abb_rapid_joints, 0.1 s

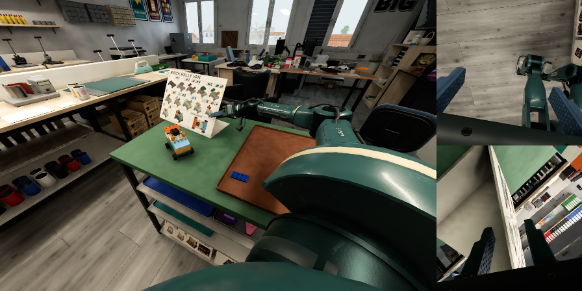R joints 69 76 -79 65 -22 35 -47, 598 -526 966, 85 38 -37, -17 86 49, 40. L joints 133 90 -109 137 108 -106 50, 272 331 1022, 1 0 -100, 1 -100 0, 110. Torso joints 357. Base. Head -44 37. Camera 92 -60 1299, 57 -55 -60, -69 -72 0
T_ROB_R: MoveAbsJ [68.6,76.4,-79.3,65.3,-21.6,35.4,-47.2], vmax, fine, tool0;
T_ROB_R: g_MoveTo 39.8;
T_ROB_L: MoveAbsJ [133.1,89.6,-109.0,136.8,108.0,-105.5,50.2], vmax, fine, tool0;
T_ROB_L: g_MoveTo 110.0;
Set_torso [356.7];
Set_base [0.0,0.0,0.0];
Set_head [-43.9,37.2];

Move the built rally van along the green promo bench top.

T_ROB_R: MoveAbsJ [68.6,75.5,-79.3,64.4,-21.8,35.2,-47.1], vmax, fine, tool0;
Set_base [0.0,0.1,0.0];
